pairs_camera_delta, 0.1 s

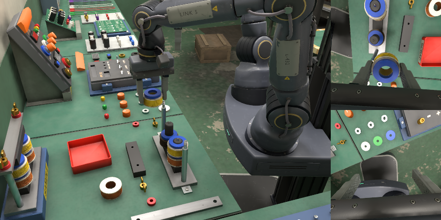R 43 -245 1054, 0 84 55, 2 -55 84, 110. L -36 -38 842, 1 84 55, -96 16 -23, 55. Base. Camera 604, 0 -84 -55

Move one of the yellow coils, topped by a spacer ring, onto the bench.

R: position x=+0 y=+0 z=+0 rotation rx=+0.0 ry=+0.0 rz=+0.0 | L: position x=-33 y=-3 z=+26 rotation rx=+0.0 ry=-0.1 rz=+0.2 grip=-10 | base forward=+0 left=+0 turn_left=+0.0
